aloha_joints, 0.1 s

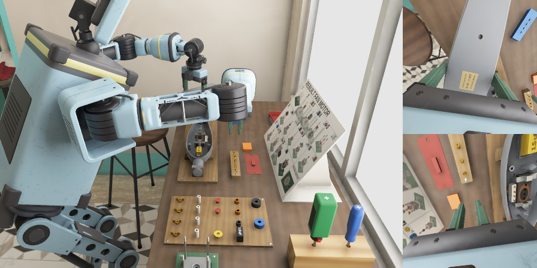R joints 124 29 -103 80 -84 81 -2, 588 -173 73, -1 -1 -100, -80 60 0, 24. L joints 120 22 -87 76 -90 93 -114, 596 122 126, 0 0 -100, 22 -98 0, 100. Torso joints 375. Base. Camera -176 -1043 716, 50 71 -49, 82 -57 0
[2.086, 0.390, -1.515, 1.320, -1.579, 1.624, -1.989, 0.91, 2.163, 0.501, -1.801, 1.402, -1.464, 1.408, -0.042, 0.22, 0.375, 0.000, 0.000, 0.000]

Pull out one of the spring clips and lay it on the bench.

[2.092, 0.391, -1.512, 1.321, -1.577, 1.629, -1.988, 0.82, 2.212, 0.530, -1.812, 1.588, -1.452, 1.409, 0.109, 0.22, 0.373, 0.000, 0.000, 0.000]
